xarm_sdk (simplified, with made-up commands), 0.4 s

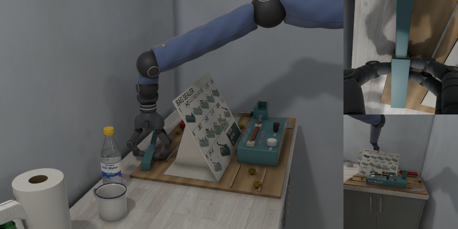R 982 5 24, 0 0 -100, -89 -46 0, 27, tips 0 -26 158, 15 23 160, -15 23 160. Base. Camera 118 1112 657, 54 -78 -32, -83 -56 -3
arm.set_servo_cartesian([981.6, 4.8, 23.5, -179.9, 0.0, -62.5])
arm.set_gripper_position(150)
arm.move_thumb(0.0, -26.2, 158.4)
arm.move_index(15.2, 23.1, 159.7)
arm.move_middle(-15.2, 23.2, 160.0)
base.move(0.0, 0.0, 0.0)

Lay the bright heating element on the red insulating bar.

arm.set_servo_cartesian([983.6, 4.1, 21.4, -179.8, 0.0, -60.8])
arm.set_gripper_position(166)
arm.move_thumb(0.0, -28.2, 158.4)
arm.move_index(15.2, 25.3, 159.7)
arm.move_middle(-15.2, 25.8, 160.0)
base.move(0.0, -0.1, 0.0)
